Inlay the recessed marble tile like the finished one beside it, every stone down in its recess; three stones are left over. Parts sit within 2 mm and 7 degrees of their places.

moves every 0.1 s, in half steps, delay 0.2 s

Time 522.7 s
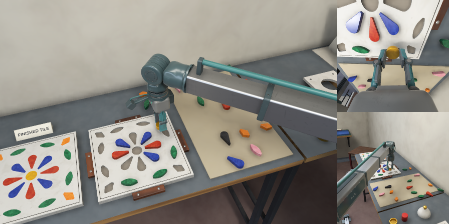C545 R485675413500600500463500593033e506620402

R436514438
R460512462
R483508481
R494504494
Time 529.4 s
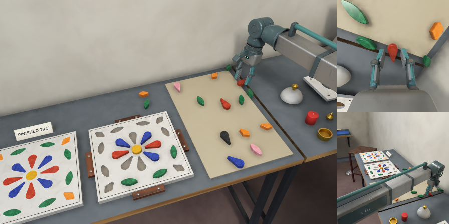C545 R574684486484599496434493575040e596628467

hold
hold
R500500500500500500476
hold
hold
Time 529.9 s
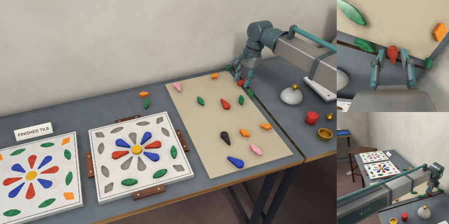C545 R574685486484599496434493575040e596629467

hold
hold
hold
R500498500
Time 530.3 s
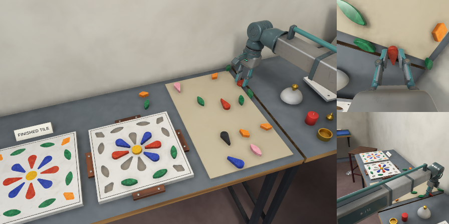C545 R574685486484599496434493575026e596629467

R500484500
R500466500
R494456496500504500500
R483456489500510500500
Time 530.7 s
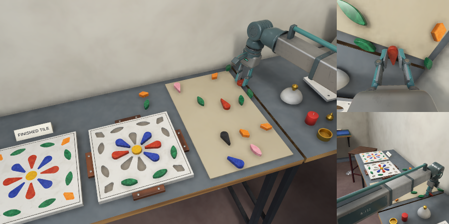C545 R574683486484599496434493575026e596627467

R456464471500522498500
R427472452500536496500
R398480436500552496500
R381490425500562496500
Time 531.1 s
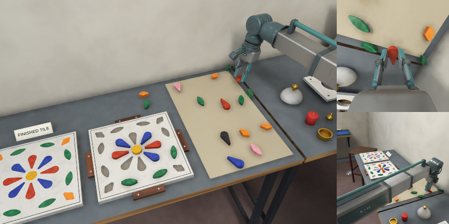C545 R568676482485599498443493582026e591621463

R373496419500566496500
R371498415500568494500
R371498415498568494500
R369500416498568496500
